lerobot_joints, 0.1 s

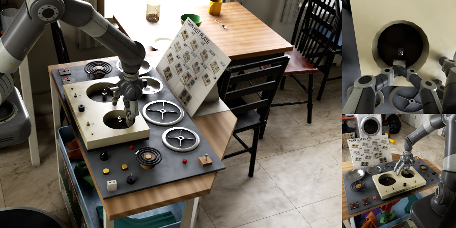R joints 36 28 34 113 -35 52 -90, 546 -59 949, 0 1 -100, 5 100 1, 0, tips 0 -11 174, 30 97 175, 0 6 177, -30 97 175. Torso joints 763. Base. Camera -41 -1405 2050, 40 70 -59, 89 -45 8
{"j1.pos": 35.6, "j2.pos": 27.8, "j3.pos": 34.2, "j4.pos": 113.2, "j5.pos": -35.0, "j6.pos": 52.5, "j7.pos": -90.5, "grip.pos": 0, "thumb_x.pos": 0.0, "thumb_y.pos": -10.7, "thumb_z.pos": 174.4, "index_x.pos": 30.3, "index_y.pos": 97.1, "index_z.pos": 174.6, "middle_x.pos": 0.0, "middle_y.pos": 6.0, "middle_z.pos": 177.2, "ring_x.pos": -30.3, "ring_y.pos": 97.3, "ring_z.pos": 174.9, "t1.pos": 763.0, "forward.pos": 0.0, "left.pos": 0.0, "turn_left.pos": 0.0}

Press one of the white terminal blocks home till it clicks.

{"j1.pos": 38.0, "j2.pos": 24.6, "j3.pos": 35.0, "j4.pos": 113.6, "j5.pos": -32.5, "j6.pos": 55.1, "j7.pos": -91.9, "grip.pos": 0, "thumb_x.pos": 0.0, "thumb_y.pos": -2.7, "thumb_z.pos": 170.4, "index_x.pos": 30.3, "index_y.pos": 102.0, "index_z.pos": 172.6, "middle_x.pos": 0.0, "middle_y.pos": -10.0, "middle_z.pos": 168.2, "ring_x.pos": -30.3, "ring_y.pos": 101.3, "ring_z.pos": 172.9, "t1.pos": 762.8, "forward.pos": 0.1, "left.pos": 0.0, "turn_left.pos": 0.0}
